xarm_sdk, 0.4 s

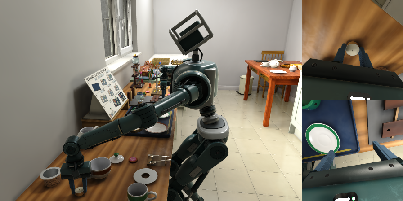R 240 -421 872, 0 0 -100, 0 -100 0, 110. L 509 562 763, 0 0 -100, 97 26 0, 37. Base. Camera 98 1269 1411, 14 -94 -33, -99 -14 -2
right.set_servo_cartesian([240.0, -421.0, 872.2, -180.0, 0.0, 0.0])
right.set_gripper_position(850)
left.set_servo_cartesian([508.7, 562.0, 763.5, 179.9, 0.0, 104.9])
left.set_gripper_position(286)
base.move(0.0, 0.0, 0.0)

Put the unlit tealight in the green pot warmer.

right.set_servo_cartesian([239.8, -421.1, 872.2, -180.0, 0.0, 0.0])
left.set_servo_cartesian([508.6, 562.1, 818.0, 179.9, 0.0, 105.0])
left.set_gripper_position(279)
base.move(-0.1, -0.1, 0.0)
